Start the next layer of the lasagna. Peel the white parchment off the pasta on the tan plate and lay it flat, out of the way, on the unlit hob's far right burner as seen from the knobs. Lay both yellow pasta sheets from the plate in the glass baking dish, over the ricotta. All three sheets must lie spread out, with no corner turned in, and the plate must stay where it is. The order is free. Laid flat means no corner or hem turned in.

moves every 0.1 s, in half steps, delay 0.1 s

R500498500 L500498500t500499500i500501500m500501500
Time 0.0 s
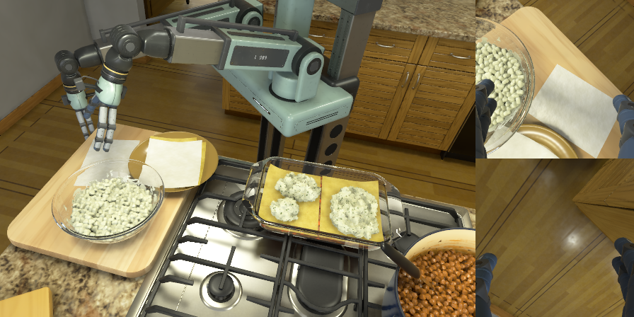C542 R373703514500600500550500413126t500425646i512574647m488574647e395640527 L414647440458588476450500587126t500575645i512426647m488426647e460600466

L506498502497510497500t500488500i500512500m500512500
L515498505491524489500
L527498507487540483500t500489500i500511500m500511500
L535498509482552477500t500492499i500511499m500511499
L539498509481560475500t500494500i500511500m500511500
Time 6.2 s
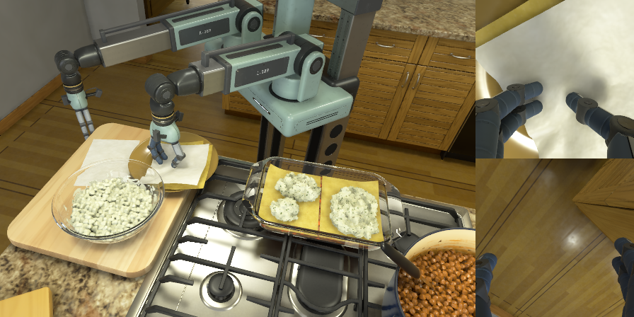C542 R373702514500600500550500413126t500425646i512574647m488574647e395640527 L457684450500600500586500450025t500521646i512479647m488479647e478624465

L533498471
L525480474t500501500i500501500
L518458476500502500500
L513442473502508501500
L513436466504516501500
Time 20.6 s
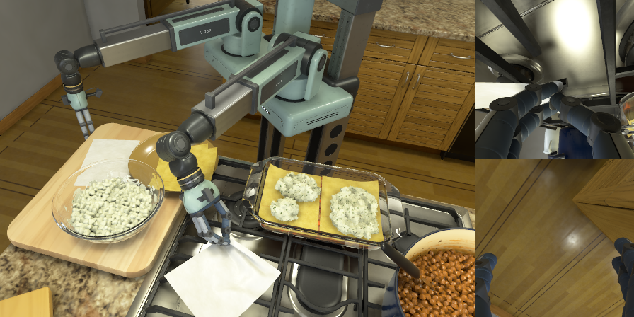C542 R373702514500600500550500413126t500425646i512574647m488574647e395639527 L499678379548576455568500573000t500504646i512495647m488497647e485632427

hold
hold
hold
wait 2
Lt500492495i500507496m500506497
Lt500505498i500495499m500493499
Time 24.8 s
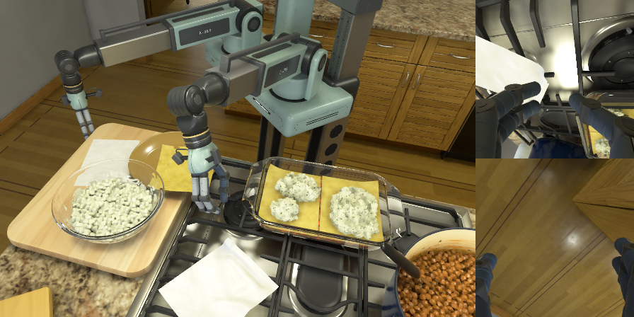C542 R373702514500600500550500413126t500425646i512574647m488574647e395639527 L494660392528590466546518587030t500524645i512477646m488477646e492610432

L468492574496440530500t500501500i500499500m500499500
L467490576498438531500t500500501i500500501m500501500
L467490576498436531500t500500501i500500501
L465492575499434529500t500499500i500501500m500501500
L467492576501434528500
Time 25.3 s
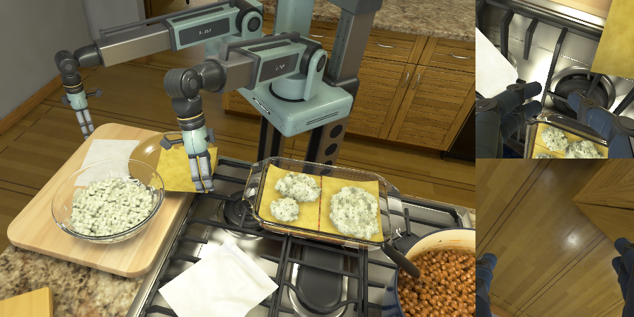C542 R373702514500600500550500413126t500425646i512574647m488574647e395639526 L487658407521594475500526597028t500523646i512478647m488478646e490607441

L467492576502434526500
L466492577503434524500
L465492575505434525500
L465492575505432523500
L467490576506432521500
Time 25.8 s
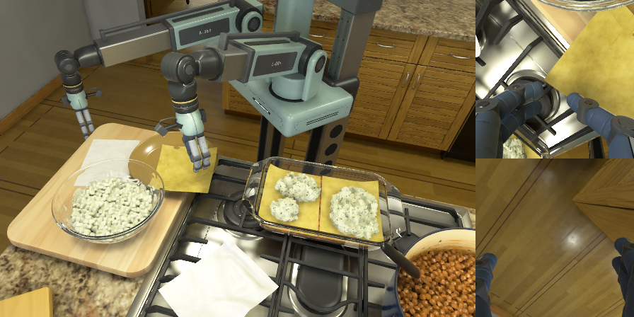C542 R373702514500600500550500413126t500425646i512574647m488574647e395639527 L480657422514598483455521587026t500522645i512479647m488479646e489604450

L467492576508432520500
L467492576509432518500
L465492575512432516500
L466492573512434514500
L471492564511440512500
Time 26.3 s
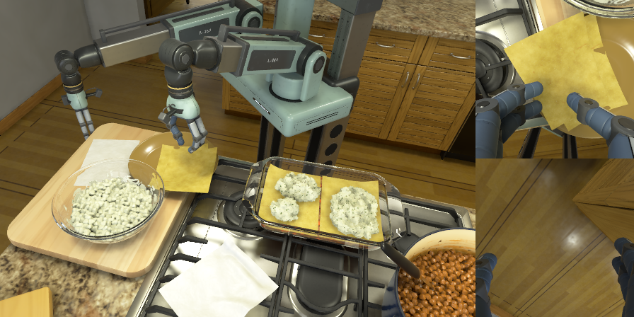C542 R373702514500600500550500413126t500425646i512574647m488574647e395639527 L472656440505600494414507551026t500522645i512479647m488479646e487602459

L479494552510452509500
L487496534506470506500
L493498517
hold
L500498500500498500500
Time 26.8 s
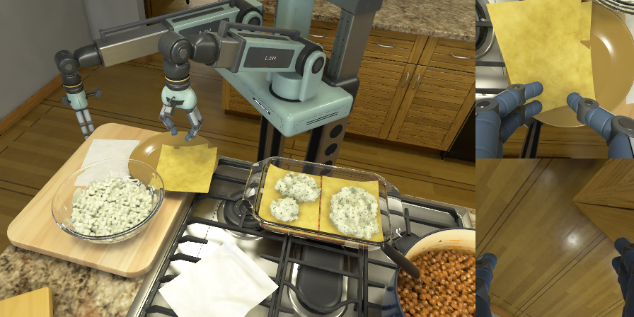C542 R373702514500600500550500413126t500425646i512574647m488574647e395639527 L468655449500600500404500527026t500522645i512479647m488479646e487602464

hold
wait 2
L485524501500492500500
L470552503500484500500
L459582504500478500500
L460596502500478500500
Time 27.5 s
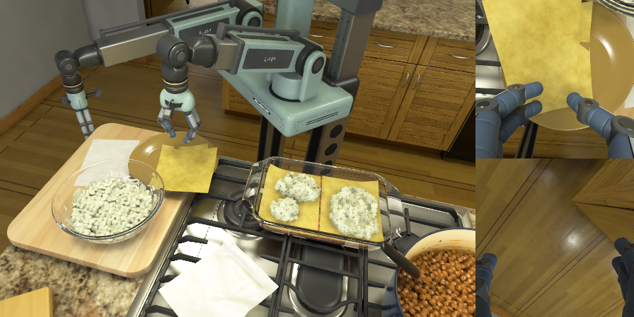C542 R373702514500600500550500413126t500425646i512574647m488574647e395639527 L466658449500600500403500522026t500522645i512479647m488479646e485604464

L468598502500482500500
L479590501499488502500
L489570501
L497552501
L500538500500498500500
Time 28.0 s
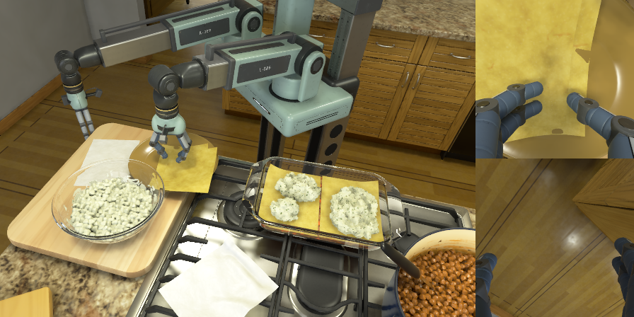C542 R373702514500600500550500413126t500425646i512574647m488574647e395639526 L460678449500600500401500511026t500522645i512479647m488479646e480619464

L500530500
L500520500
L501510503500502500500
L510502508500508500500
L521502513500518500500
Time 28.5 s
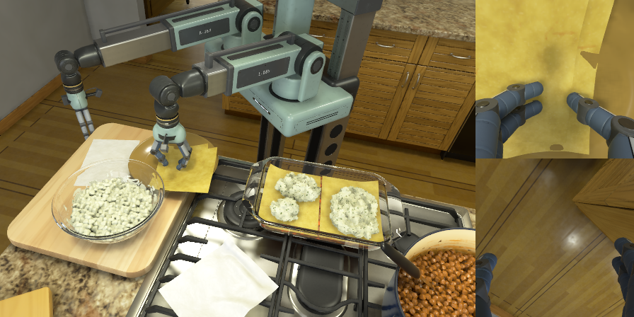C542 R373702514500600500550500413126t500425646i512574647m488574647e395639527 L460684449500600500401500510026t500522645i512479646m488479646e480624464

L530500516500524500500i500498501m500499501
L536500520500528500500
L536500518500528500500m500498501
L532498517500526500500i500497501m500497501
L529478509
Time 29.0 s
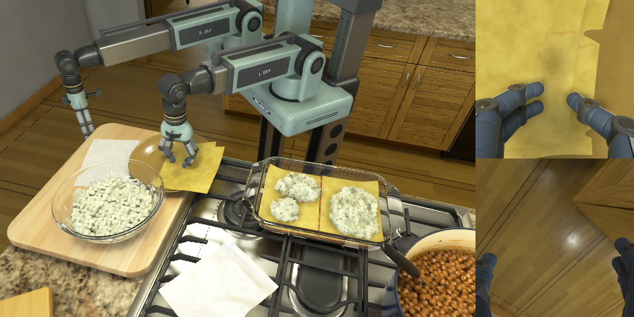C542 R373703514500600500550500413126t500425646i512574647m488574647e395640527 L465684452500600500403500526025t500522645i512480646m488480646e485624467

L527456500502508501500i500497501
L539438483506502502500i500499500
L556434470513502506500m500501500
L574442454523500514500i500501500m500501500
L587454444528500524500
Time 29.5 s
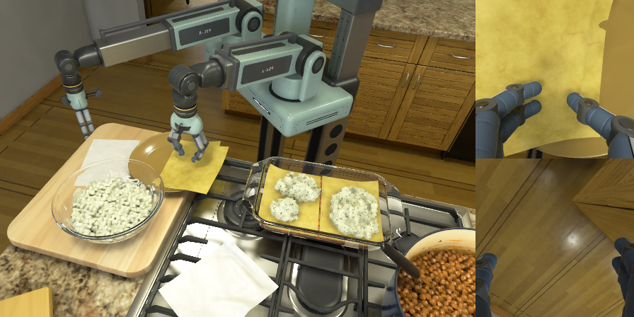C542 R373702514500600500550500413126t500425646i512574647m488574647e395639526 L473676451499600503406498533028t500522645i512478647m488478647e492618466

L591468439531500533500i500501500
L588478442528500536500
L574488453525500533500
L559494462520498528500
L537496476513500517500
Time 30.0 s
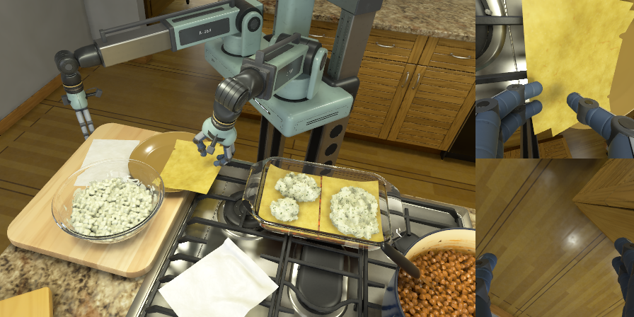C542 R373702514500600500550500413126t500425646i512574647m488574647e395639527 L490669440477595523409471530027t500522645i512478647m488479647e515615448

hold
hold
L500498500500500500500
hold
hold
L500518500501498498500t500503500i500498500m500497500
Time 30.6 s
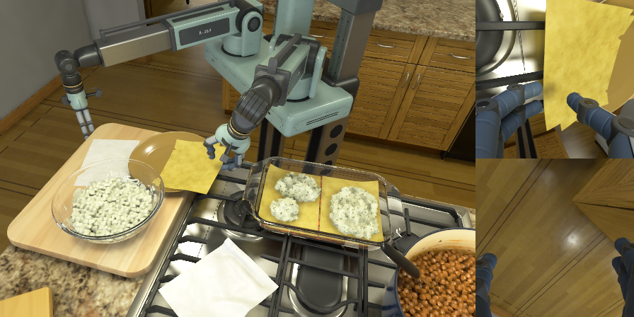C542 R373702514500600500550500413126t500425646i512574647m488574647e395639526 L495668437470591528412462528027t500522645i512478647m488479647e522617443

L499538502503494499500
L499548502
L497544503m500499500
L491532503500498500500
L484520505
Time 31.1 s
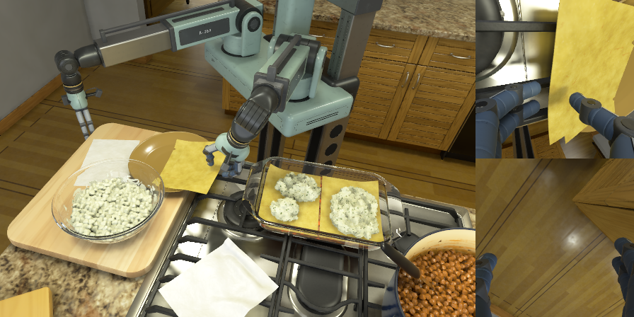C542 R373702514500600500550500413126t500425646i512574647m488574647e395639527 L495676437470591529411462525032t500525645i512477647m488476647e522622443

L486508506
hold
L497500501
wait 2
Lt500495500i500506500m500506500
hold
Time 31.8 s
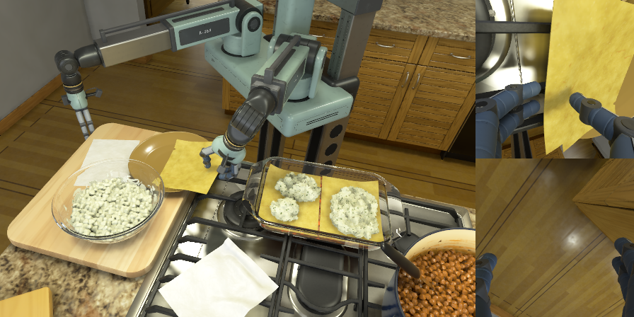C542 R373702514500600500550500413126t500425646i512574647m488574647e395639527 L492678438470591528411463524032t500525645i512476647m488476647e521624443

Lt500495500
Lt500495500i500506500m500506500
Lt500495500i500506500m500506500
Lt500495500i500506500m500506500
Lt500495500i500506500m500506500
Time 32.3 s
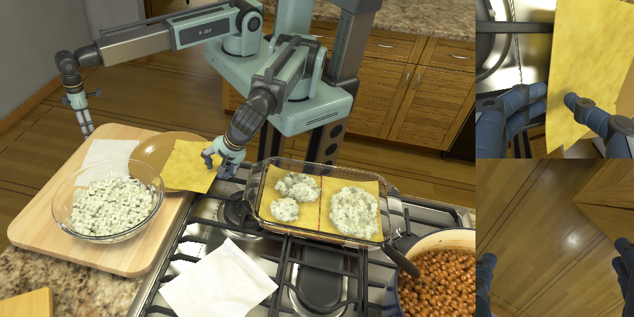C542 R373702514500600500550500413126t500425646i512574647m488574647e395639527 L492678438470591528411463524017t500518645i512484647m488484647e521624443

Lt500495500i500506500m500506500
Lt500495500i500506500m500506500
Lt500495500i500506499m500506499
Lt500495500i500506499m500506499
Lt500495500i500506500m500506500
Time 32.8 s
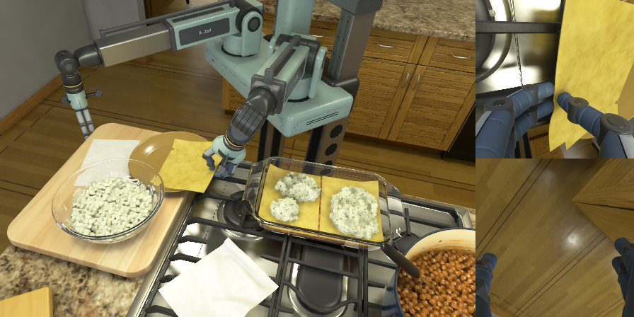C542 R373702514500600500550500413126t500425646i512574647m488574647e395639527 L492678438470591528411463524002t500511645i512493647m488492647e521624443

Lt500495500i500505500m500505500
Lt500494500i500505500m500506500
Lt500495498i500504498m500504498
Lt500490495i500508496m500508496
Lt500485493i500511495m500512494
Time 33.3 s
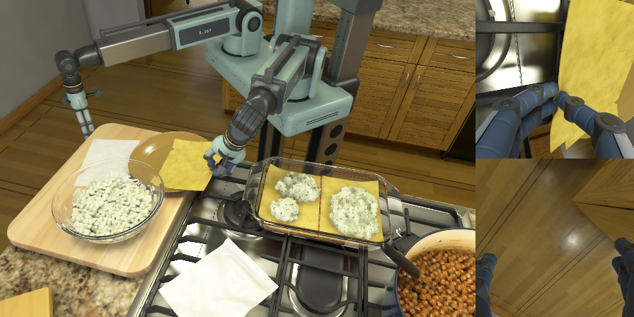C542 R373702514500600500550500413126t500425646i512574647m488574647e395639527 L492678438470591528411462524000t500509647i512497648m488495648e521624443

Li500511495m500512495
L503486499
L504462495
L507440492
L510424489t500486493
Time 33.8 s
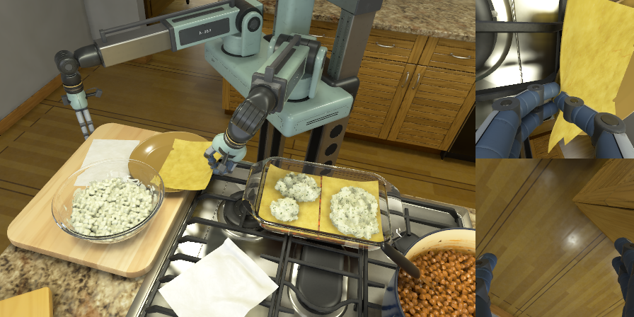C542 R373702514500600500550500413126t500425646i512574647m488574647e395640527 L493675437470591528411463524000t500508647i512497647m488497647e521623443

L515414486497498497500
L519404479492496493500
L523396474483494488500
L527394469473492485500
L533394464466490483500
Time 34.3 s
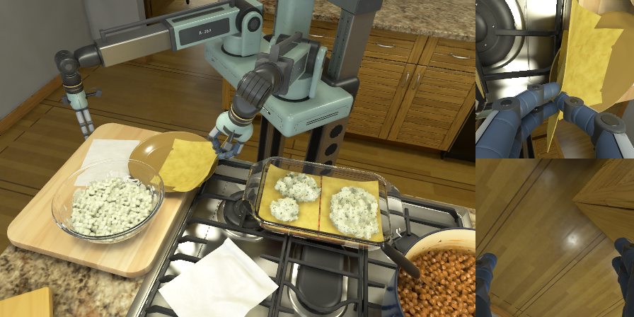C542 R373702514500600500550500413126t500425646i512574647m488574647e395639527 L496658433472593524409467524000t500507646i512497647m488497647e522607442

L539394458462488481500
L541402457464488482500
L539418458470490484500
L529442468478492489500
L517468480488496492500
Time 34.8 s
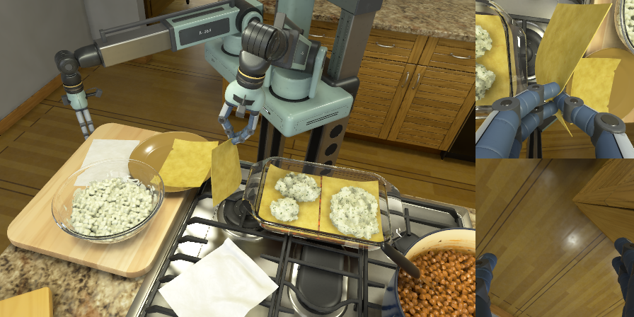C542 R373702514500600500550500413126t500425646i512574647m488574647e395639527 L505636423484599496404486523000t500507646i512497647m488497647e523588446

L506486494495498496500
hold
hold
hold
L500498500
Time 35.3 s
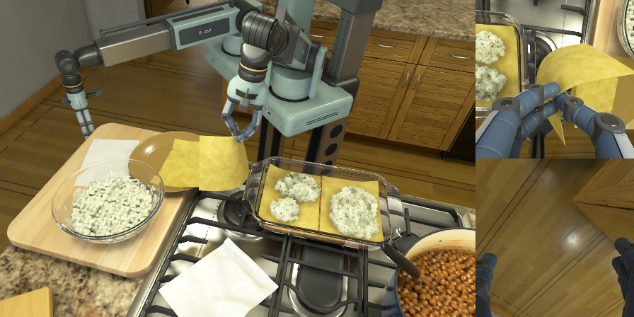C542 R373702514500600500550500413126t500425646i512574647m488574647e395639527 L506633422487599492403489522000t500507646i512497647m488497647e523585447

hold
hold
hold
hold
hold
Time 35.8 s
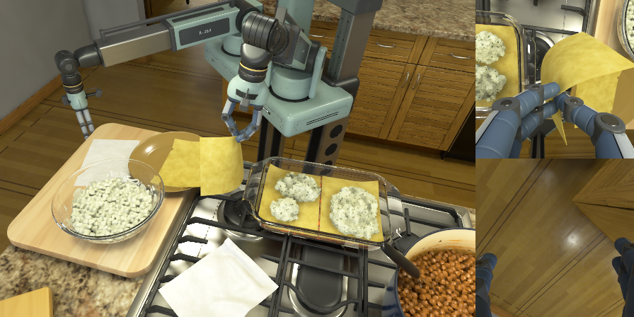C542 R373702514500600500550500413126t500425646i512574647m488574647e395639527 L506633422487599492403489522000t500507646i512497647m488497647e523585447

L532494493496500499500
L564488483491498495500
L601484474489498494500
L619484469490498492500
L631488467492498493500
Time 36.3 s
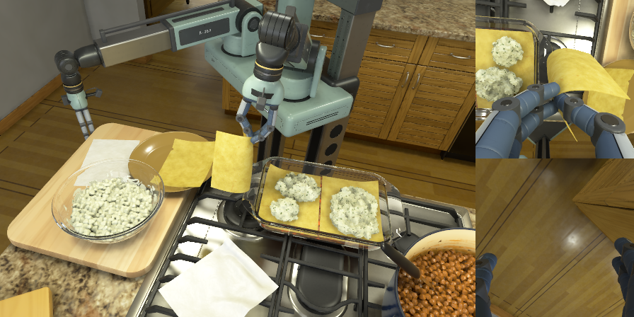C542 R373702514500600500550500413126t500425646i512574647m488574647e395639527 L518632418489599488403492521000t500507646i512497647m488497647e529584447

L634492468
L636498469497500495500
L636502470501500496500
L634508470503500497500
L627516472507500498500
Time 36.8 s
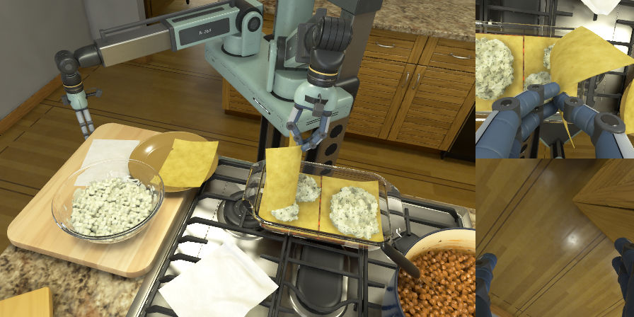C542 R373702514500600500550500413126t500425646i512574647m488574647e395639527 L546631412492599486402495521000t500507646i512497647m488497647e549584443

L606534478509500505500
L583550483513502513500
L569560487513502517500
L566562486513502519500
L568558484511502518500
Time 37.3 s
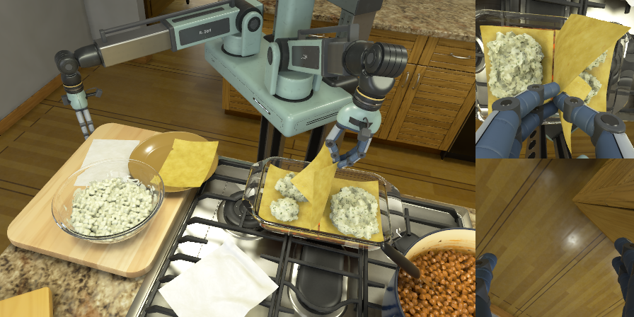C542 R373702514500600500550500413126t500425646i512574647m488574647e395639527 L567640407484599494403486522000t500507646i512497647m488497647e569589434

L573554484510502516500
L576550485510500514500
L576550485509500511500
L570548485509500511500
L563548487508502509500
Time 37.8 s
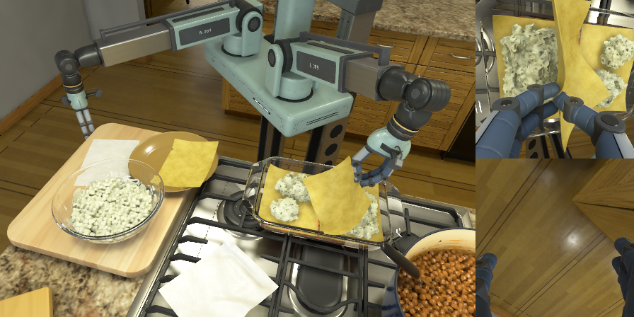C542 R373702514500600500550500413126t500425646i512574647m488574647e395639527 L582652404473596502406473520000t500507646i512497647m488497647e588599426

L554548488508502507500
L545546490509502505500
L537542491508500502500
L529536495508500502500
L518524497
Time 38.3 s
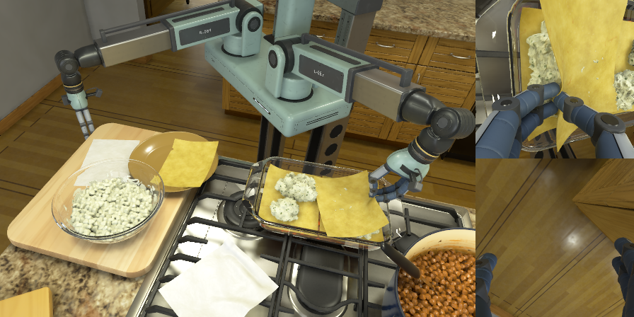C542 R373702514500600500550500413126t500425646i512574647m488574647e395639527 L592662401468595508408467520000t500507646i512497647m488497647e600608419

hold
hold
hold
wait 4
L497496501
hold
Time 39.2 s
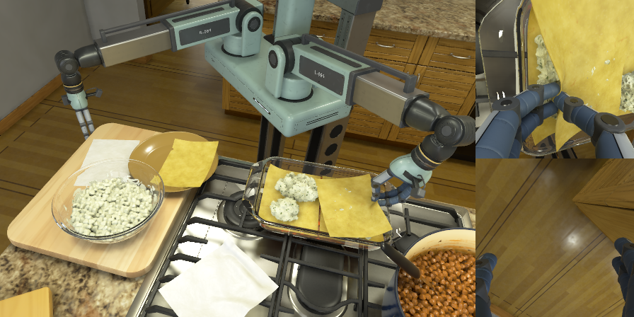C542 R373702514500600500550500413126t500425646i512574647m488574647e395639527 L594664401468594509408467519000t500507646i512497647m488497647e603611418

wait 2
L484476505497500495500
L470454509492500491500
L453436514489500488500
L446430518487498487500
L436424521487498487500
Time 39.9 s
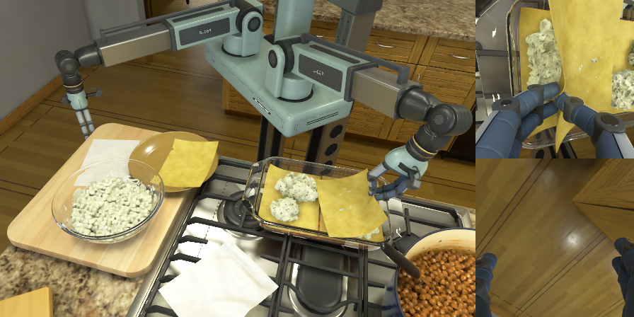C542 R373702514500600500550500413126t500425646i512574647m488574647e395639526 L590659402472596506406471520000t500507646i512497647m488497647e597606421

L428422527486498485500
L421422531484498484500
L420428533484498484500
L426436533484498484500
L433446531486500485500
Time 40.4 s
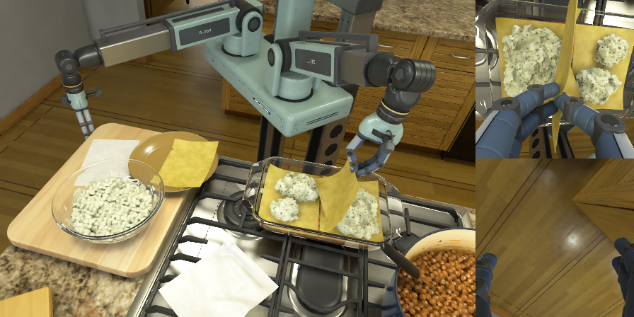C542 R373702514500600500550500413126t500425646i512574647m488574647e395639526 L576643407483598495404484521000t500507646i512497647m488497647e579592432

L441454531487500487500
L448466530489500490500
L475492519496500499500
L502522507506500508500
L529542495512500514500
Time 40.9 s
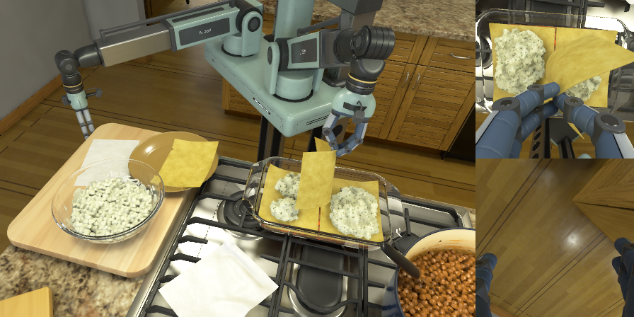C542 R373702514500600500550500413126t500425646i512574647m488574647e395639526 L564635413491599486403495522000t500507646i512497647m488497647e565587443

L542550488513502517500
L554550484512502516500
L561548480512502516500
L564544477510502514500
L567544475509500511500
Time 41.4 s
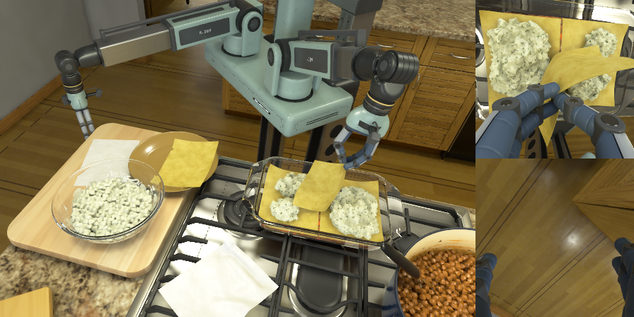C542 R373702514500600500550500413126t500425646i512574647m488574647e395639527 L572645411480598495404482522000t500507646i512497647m488497647e578594436

L565544475510500509500
L561544475510500509500
L554544476510502509500
L550542476508502509500
L543540478508502507500
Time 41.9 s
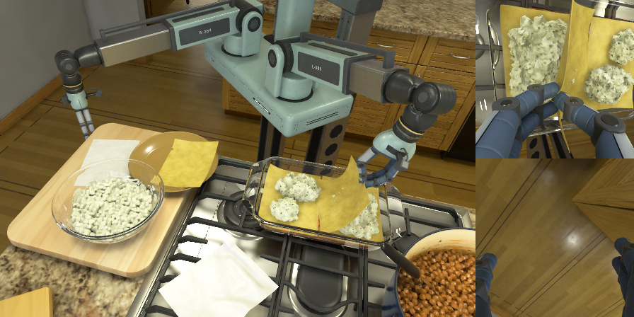C542 R373702514500600500550500413126t500425646i512574647m488574647e395639527 L586654406472596502406472520000t500507646i512497647m488497647e593602426

L535538482507500504500
L528536486508500502500
L522532490508500501500
L514522494
hold
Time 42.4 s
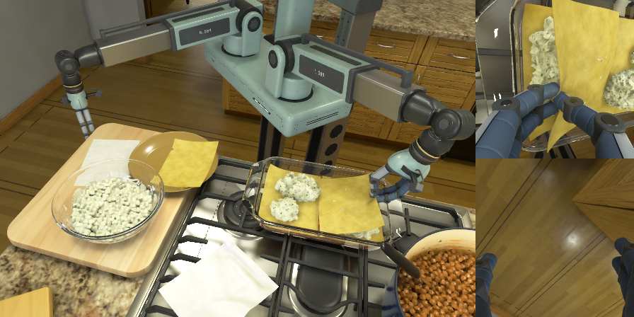C542 R373702514500600500550500413126t500425646i512574647m488574647e395639527 L593663402468594508408467519000t500507646i512497647m488497647e602610419

hold
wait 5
L501496498t500490495i500507496m500507496
L503496499t500501498i500496499m500496499
L505496497t500512499i500485499m500484499
L506496500t500515500i500482500m500482500
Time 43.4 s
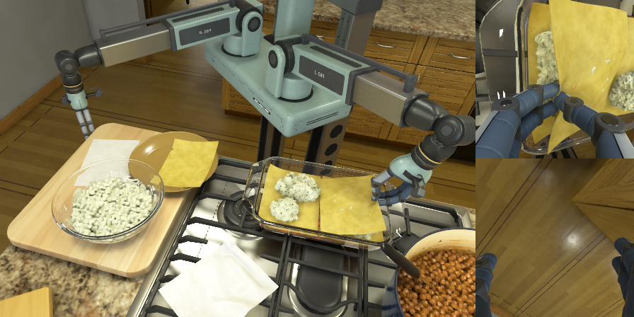C542 R373702514500600500550500413126t500425646i512574647m488574647e395639527 L594664401468594510407467519000t500507646i512497647m488497647e602611418

L506496500t500515500i500483500m500482500
L506496500t500508500i500491500m500491500
L507496498t500503500
L507492498
L506468500496500492500t500499500
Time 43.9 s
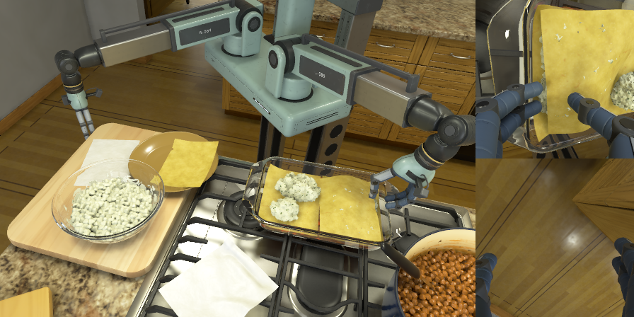C542 R373702514500600500550500413126t500425646i512574647m488574647e395639527 L596664401468594510407467519028t500523645i512479646m488478646e604610417

L504442501492500485500
L497420503489500475500
L482416505488500471500
L444428511489500469500
L404448517492500472500
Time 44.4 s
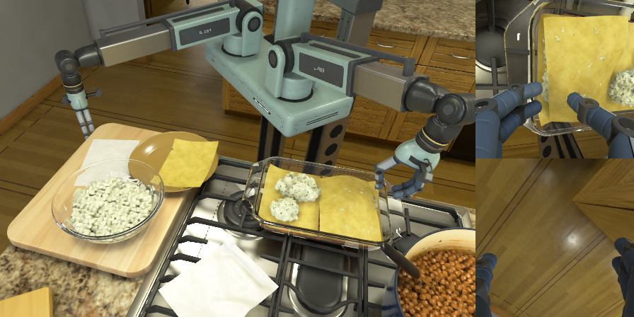C542 R373702514500600500550500413126t500425646i512574647m488574647e395639527 L596653401480598505404479520027t500523645i512478646m488478646e598600420

L374466524494500479500
L363478527497500484500
L362486529497500489500
L362492531498500493500
L361496533
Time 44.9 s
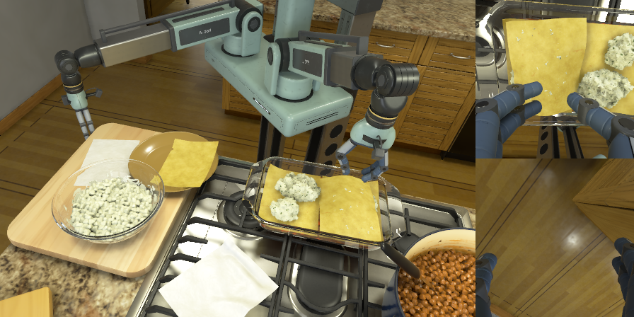C542 R373702514500600500550500413126t500425646i512574647m488574647e395639526 L576646405495600500402495521027t500522645i512478646m488478646e571593428

L361498533499500497500
L361500533
L362500535
L364502538500500500500
L365502540
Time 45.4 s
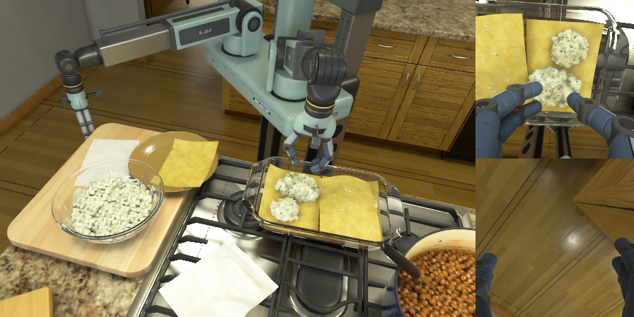C542 R373702514500600500550500413126t500425646i512574647m488574647e395639526 L543645412499600499402499521027t500522645i512478646m488478646e546594435

L366504545500500500500
L366506549
L369508554
L371510559500502500500
L375512562
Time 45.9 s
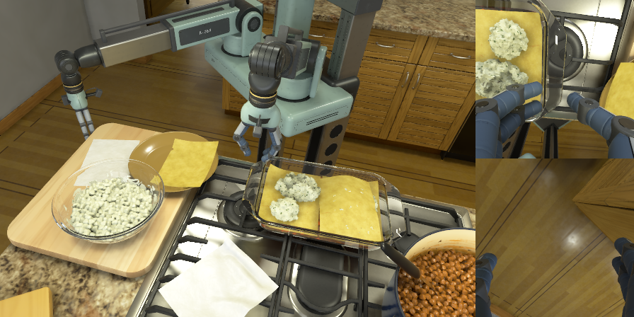C542 R373702514500600500550500413126t500425646i512574647m488574647e395639526 L515647421500600499402500521027t500522645i512478646m488478646e523595443

L376514565500504500500
L377518567502504501500
L379520570502504501500
L382522573502504501500
L387524575502506501500
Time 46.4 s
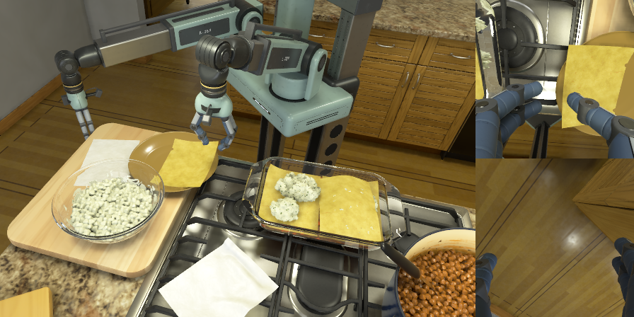C542 R373702514500600500550500413126t500425646i512574647m488574647e395639526 L488650435500600499403501523027t500522645i512478646m488478646e502598454

L403520567
L423518557501504503500
L453510535
L477504518
hold
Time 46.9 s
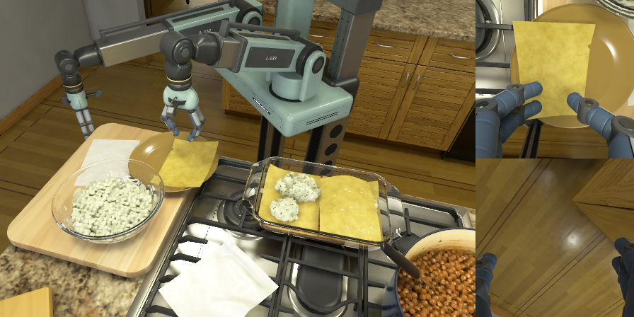C542 R373703514500600500550500413126t500425646i512574647m488574647e395639526 L469655448500600500403500526027t500522645i512478646m488478646e487601463

hold
hold
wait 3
L503500499
hold
hold
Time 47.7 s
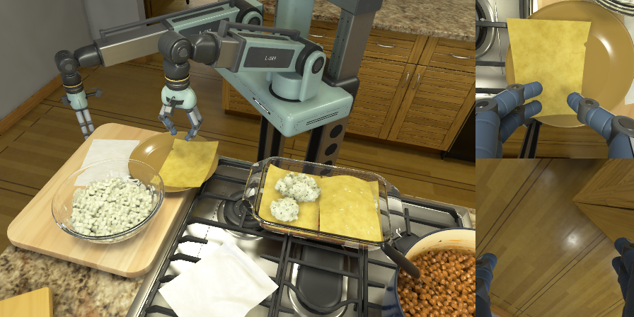C542 R373702514500600500550500413126t500425646i512574647m488574647e395639527 L468655448500600500403500526027t500522645i512478646m488478646e487601464

hold
L489524509500498500500
L475552517500496500500
L467582523500494500500
L467596523500494500500
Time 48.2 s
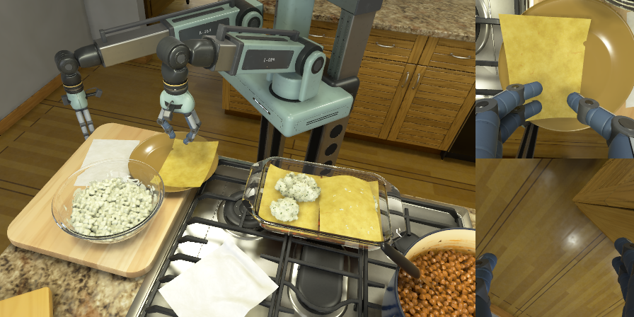C542 R373702514500600500550500413126t500425646i512574647m488574647e395639527 L466660450500600500403500525027t500522645i512478646m488478646e486604464

L475598517
L484592512
L494572506500498500500
L499552504
L499536502
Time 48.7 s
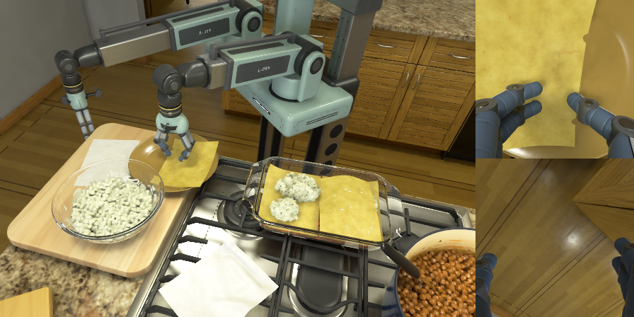C542 R373702514500600500550500413126t500425646i512574647m488574647e395639526 L462678453500600500403500523027t500522645i512478646m488478646e482620467

L500530500
L500520500
L503510499
L511502493500504500500
L521500488500508500500
